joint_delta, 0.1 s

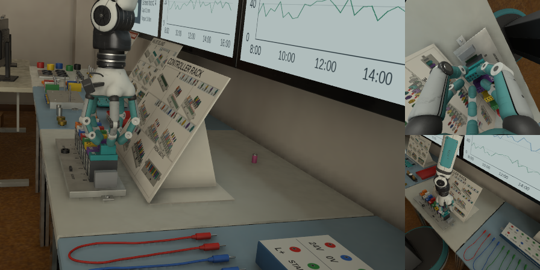R joints 38 69 128 5 -19 -135, 271 -172 890, 1 -4 -100, -5 100 -4, 35, tips 0 -26 146, 25 -8 147, 15 21 146, -15 21 146, -25 -8 146. Torso joints 983. Base. Camera 124 -1185 1160, 32 92 -24, 95 -31 9

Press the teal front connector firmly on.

R504495502487505508498t500502500i497501500m499498500r502498500l503501500 B500500500
